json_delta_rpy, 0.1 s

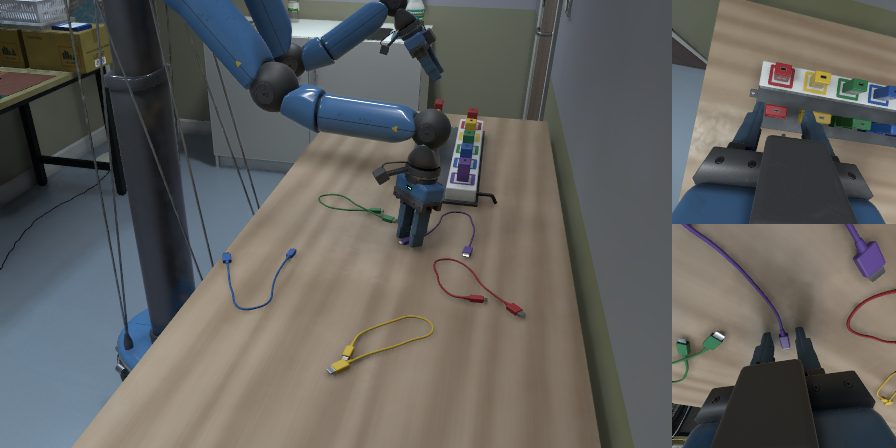R 613 -285 865, -10 -10 -99, 69 -72 0, 33. L 590 340 1035, 57 0 -82, 0 -100 0, 55. Base. Camera 725 -1372 1478, -21 85 -48, 97 24 0

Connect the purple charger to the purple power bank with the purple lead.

{"right": {"grip": 0.00}}
